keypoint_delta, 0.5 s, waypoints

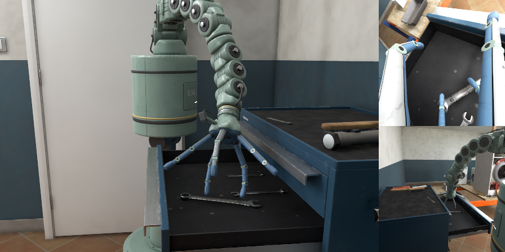R 80 317 786, -15 76 -64, 26 65 71, 153, tips 0 -82 192, 138 -45 166, 49 67 192, -49 67 192, -138 -45 166. Camera 400, 0 20 98, 100 0 0

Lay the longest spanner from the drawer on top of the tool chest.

R507493501446570578557468470t500513500i502499498m486481500r513482500l498499498
